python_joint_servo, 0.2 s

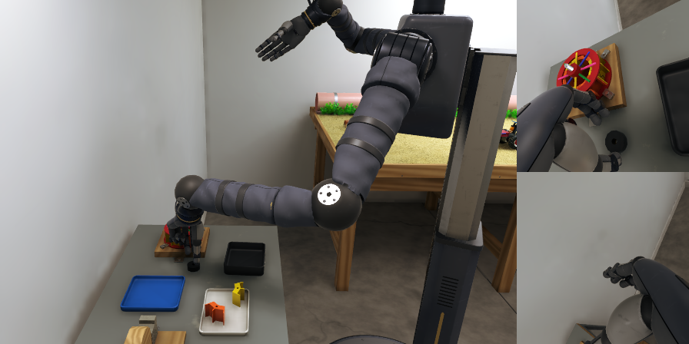R joints 86 46 -61 132 -122 89 -26, 502 -78 1359, 43 77 -47, 68 -62 -38, 96, tips 15 -12 123, 21 106 124, 4 106 125, -13 107 122, -28 104 102. L joints 8 46 -12 83 67 -63 -46, 481 391 893, -8 9 -99, -72 68 12, 47, tips 15 -17 125, 24 -81 126, 7 -78 126, -10 -41 64, -21 -39 59. Torso joints 867. Camera -30 1127 1468, 39 -84 -37, -91 -42 2
right.servo_j([1.509, 0.810, -1.059, 2.312, -2.126, 1.552, -0.462])
right.gripper.move(0.096)
right.move_thumb(0.015, -0.012, 0.123)
right.move_index(0.021, 0.106, 0.124)
right.move_middle(0.004, 0.106, 0.125)
right.move_ring(-0.013, 0.107, 0.122)
right.move_little(-0.028, 0.104, 0.102)
left.servo_j([0.148, 0.798, -0.207, 1.450, 1.177, -1.094, -0.807])
left.gripper.move(0.047)
left.move_thumb(0.015, -0.017, 0.125)
left.move_index(0.024, -0.081, 0.126)
left.move_middle(0.007, -0.078, 0.126)
left.move_ring(-0.010, -0.041, 0.064)
left.move_little(-0.021, -0.039, 0.059)
torso.move(0.867)

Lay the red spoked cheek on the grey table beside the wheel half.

right.servo_j([1.509, 0.809, -1.060, 2.311, -2.127, 1.552, -0.463])
left.servo_j([0.183, 0.816, -0.209, 1.500, 1.171, -1.146, -0.744])
left.gripper.move(0.044)
left.move_thumb(0.016, -0.018, 0.124)
left.move_index(0.024, -0.077, 0.126)
left.move_middle(0.006, -0.076, 0.125)
left.move_ring(-0.010, -0.041, 0.065)
